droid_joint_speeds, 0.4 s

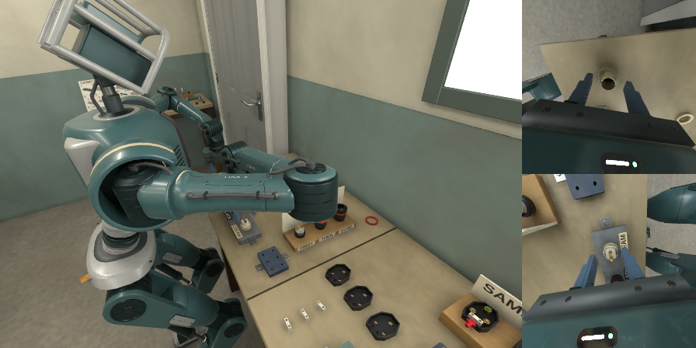R joints 93 38 -103 137 -96 81 8, 278 -109 88, 0 0 -100, -100 -3 0, 44. L joints 91 68 -111 135 -105 75 -39, 304 244 42, 0 0 -100, 95 -32 0, 56. Torso joints 341. Base. Camera 103 -684 598, 33 79 -53, 90 -43 -8

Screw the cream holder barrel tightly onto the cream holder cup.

[0.32, 0.16, 0.32, -0.30, 0.55, 0.30, -1.04, 0.49, -0.14, -0.05, -0.06, -0.08, -0.16, -0.11, 0.03, 0.72, 0.000, 0.000, 0.000, 0.000]
